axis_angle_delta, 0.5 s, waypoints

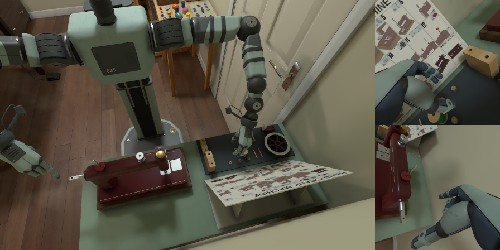R 464 -240 312, -1 0 -100, 75 66 0, 61, tips 13 -10 103, 13 90 104, 5 37 62, -8 34 55. L 451 395 103, -4 -26 -96, -98 17 -1, 45, tips 13 -10 105, 20 -68 106, 5 -68 106, -8 -34 55. Base. Camera 750 115 849, -52 12 -85, 24 97 0

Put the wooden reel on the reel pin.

right position: 0.0 0.0 0.0; rotation: 0.94 0.34 0.04 0.1; gripper: 6.0; thumb: 0.0 0.0 0.0; index: 0.0 0.0 0.0; middle: 0.0 0.0 0.0; ring: 0.0 0.0 0.0
left position: 0.7 5.7 -4.1; rotation: 0.82 0.26 -0.51 0.8; thumb: 0.0 0.0 0.0; index: 0.0 0.0 0.0; middle: 0.0 0.0 0.0; ring: 0.0 0.0 0.0
base: 0.0 0.0 0.0
